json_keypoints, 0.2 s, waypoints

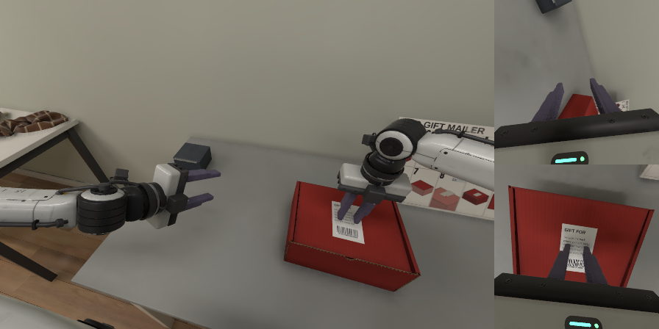R 524 -141 134, 5 0 -100, 4 -100 0, 30. L 464 230 193, 80 -28 -53, 50 -17 85, 60. Base. Head 18 42. Camera 149 26 594, 71 23 -67, 31 -95 0
{"right": {"points": [518.1, -141.7, 253.4, 523.2, -116.3, 133.6, 525.0, -166.2, 133.5]}, "left": {"points": [367.5, 263.4, 256.1, 483.9, 223.4, 226.9, 443.9, 237.0, 158.7]}, "base": [0.0, 0.0, 0.000], "head": [0.314, 0.732]}

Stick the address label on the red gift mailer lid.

{"right": {"points": [517.9, -142.1, 247.5, 521.3, -116.9, 127.6, 523.1, -166.8, 127.6]}, "left": {"points": [368.0, 262.8, 256.8, 484.5, 222.8, 227.5, 444.4, 236.4, 159.3]}, "base": [-0.1, 0.0, 0.000]}
